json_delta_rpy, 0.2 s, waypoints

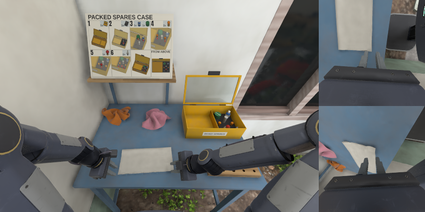R 340 -67 60, 28 51 -82, -93 -6 -35, 22. L 325 211 62, 9 -30 -95, -100 0 -9, 22. Base. Head 0 41. Camera 56 0 697, 75 0 -66, 0 -100 0

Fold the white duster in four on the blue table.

{"right": {"position": {"x": 7.4, "y": 0.2, "z": 5.4}, "rotation": {"roll": -3.8, "pitch": -0.1, "yaw": 5.6}, "grip": 0.24}, "left": {"position": {"x": 7.2, "y": 0.2, "z": 13.4}, "rotation": {"roll": 0.0, "pitch": 1.0, "yaw": 0.0}, "grip": 0.23}, "base": {"forward": 0.0, "left": 0.1, "turn_left": 0.0}}
